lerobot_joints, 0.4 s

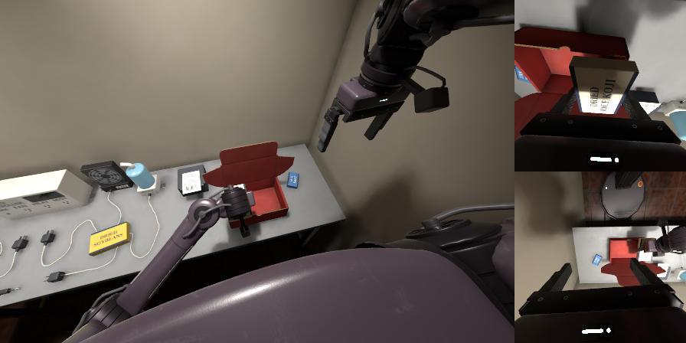R joints 11 140 15 130 -68 53 144, 333 -295 470, 0 0 -100, 0 100 0, 110. L joints 18 12 -53 108 -34 -89 85, 429 -45 147, 47 -6 -88, 7 100 -3, 84. Torso joints 878. Base. Camera 124 -24 739, 56 -18 -81, -30 -95 0
{"right_j1.pos": 10.7, "right_j2.pos": 140.5, "right_j3.pos": 15.4, "right_j4.pos": 130.0, "right_j5.pos": -67.9, "right_j6.pos": 53.4, "right_j7.pos": 143.6, "right_grip.pos": 100, "left_j1.pos": 17.7, "left_j2.pos": 12.4, "left_j3.pos": -52.7, "left_j4.pos": 107.6, "left_j5.pos": -34.0, "left_j6.pos": -88.5, "left_j7.pos": 85.0, "left_grip.pos": 76, "t1.pos": 877.6, "forward.pos": 0.0, "left.pos": 0.0, "turn_left.pos": 0.0}

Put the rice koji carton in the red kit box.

{"right_j1.pos": 10.8, "right_j2.pos": 140.5, "right_j3.pos": 15.6, "right_j4.pos": 130.2, "right_j5.pos": -67.9, "right_j6.pos": 53.5, "right_j7.pos": 143.8, "right_grip.pos": 100, "left_j1.pos": 24.6, "left_j2.pos": 1.9, "left_j3.pos": -58.7, "left_j4.pos": 95.1, "left_j5.pos": -30.4, "left_j6.pos": -90.3, "left_j7.pos": 85.5, "left_grip.pos": 74, "t1.pos": 877.7, "forward.pos": 0.0, "left.pos": 0.0, "turn_left.pos": 0.0}
